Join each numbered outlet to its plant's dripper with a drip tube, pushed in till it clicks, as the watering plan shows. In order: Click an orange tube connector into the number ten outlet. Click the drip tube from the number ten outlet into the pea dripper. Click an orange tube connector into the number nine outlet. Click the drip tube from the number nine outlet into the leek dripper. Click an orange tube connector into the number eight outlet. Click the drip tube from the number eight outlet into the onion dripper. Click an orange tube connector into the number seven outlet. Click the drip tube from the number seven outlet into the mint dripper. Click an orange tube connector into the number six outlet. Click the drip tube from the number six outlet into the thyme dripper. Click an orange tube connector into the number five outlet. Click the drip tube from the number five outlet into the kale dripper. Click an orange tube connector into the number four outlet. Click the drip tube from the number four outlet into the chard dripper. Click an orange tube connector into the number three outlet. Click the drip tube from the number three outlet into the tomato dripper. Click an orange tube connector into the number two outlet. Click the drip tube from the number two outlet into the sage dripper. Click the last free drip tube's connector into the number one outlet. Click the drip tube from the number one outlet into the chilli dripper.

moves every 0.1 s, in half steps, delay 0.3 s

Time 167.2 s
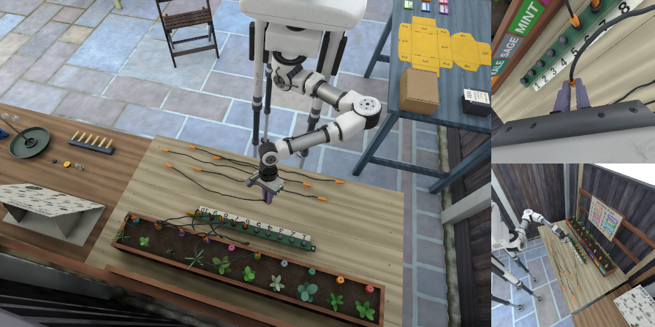C560 R513757356500592461425525561011e596687408

R478508457486480525500e503538498
R477516452488482524500e498548494
R479522448488482524500
R481526447488482521500
R484520455490486517500e490542493
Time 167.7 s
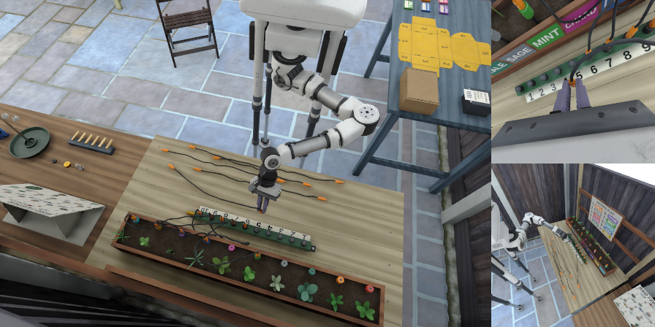C560 R507757345487585448411512543011e598696408

R488514467492490513500e495528496
R494508482
hold
hold
hold
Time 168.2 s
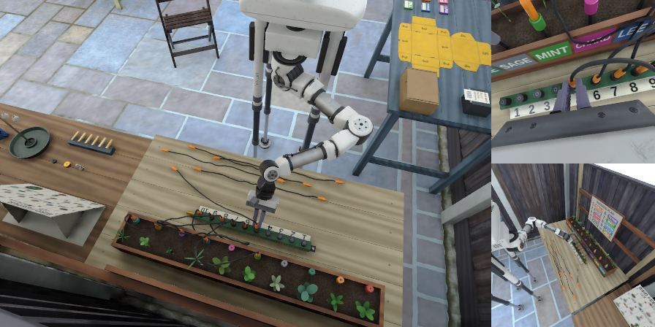C560 R503763334481577439405500530011e596709407

hold
R500502500498500501500
R500506500
R501510502498500501500
R501510502498500501500
R501510502498500501500
